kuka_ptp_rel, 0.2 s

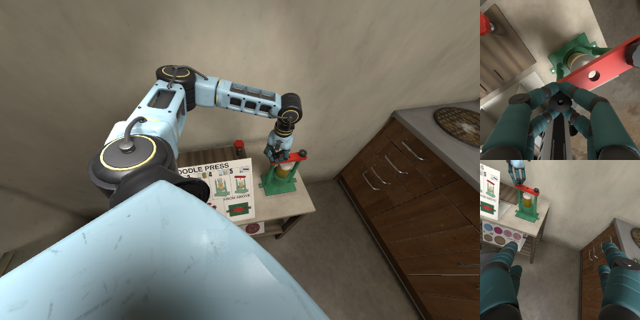R joints -1 59 28 110 -74 84 -154, 455 -334 453, 45 68 -58, 89 -33 31, 112, tips 19 -66 131, 19 66 131, -19 66 131, -19 -66 131. L joints 81 58 -94 106 -98 80 -15, 455 248 250, 0 0 -100, 44 -90 0, 0, tips 20 6 131, 19 -8 132, -19 -7 131, -19 10 130. Torso joints 864. Base. Head 49 54. Camera 99 55 755, 38 44 -81, 75 -66 0

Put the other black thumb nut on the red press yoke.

R: PTP_REL {A1 -0.07, A2 -0.05, A3 0.10, A4 0.08, A5 -0.02, A6 0.03, A7 0.02}
L: PTP_REL {A1 0.58, A2 -0.17, A3 -0.71, A4 -0.11, A5 0.19, A6 -0.04, A7 -22.68}
